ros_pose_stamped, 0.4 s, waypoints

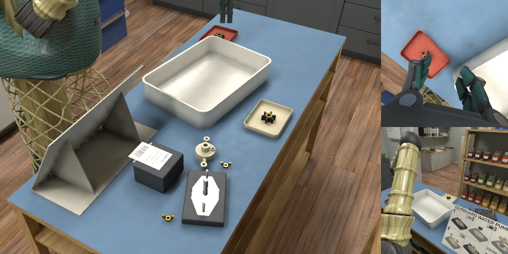R 712 183 159, 1 0 -100, 13 -99 0, 66. Base. Camera 799 -1484 989, -11 74 -67, 99 15 0
pose: {position: {x: 0.7125, y: 0.1835, z: 0.1589}, orientation: {x: 0.998, y: 0.067, z: 0.004, w: 0.001}}
gripper: {position: 0.0659}
base: {forward: 0.0000, left: 0.0000, turn_left: 0.000}

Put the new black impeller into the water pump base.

pose: {position: {x: 0.7688, y: 0.0505, z: 0.1595}, orientation: {x: 0.997, y: 0.071, z: 0.000, w: 0.002}}
base: {forward: 0.0001, left: 0.0000, turn_left: 0.000}
